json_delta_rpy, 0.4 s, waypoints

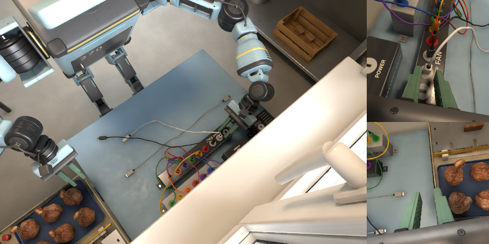R 476 -335 196, 57 6 -82, 10 -99 0, 22. L 633 169 74, 1 -71 -70, -100 -1 0, 22. Base. Camera 780 -191 991, -28 27 -92, 64 77 3

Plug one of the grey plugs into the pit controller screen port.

{"right": {"position": {"x": -0.2, "y": 0.4, "z": 0.3}}, "left": {"position": {"x": -32.0, "y": 22.0, "z": 26.3}, "rotation": {"roll": 17.4, "pitch": 0.7, "yaw": -0.3}}, "base": {"forward": 0.1, "left": 0.0, "turn_left": 0.0}}
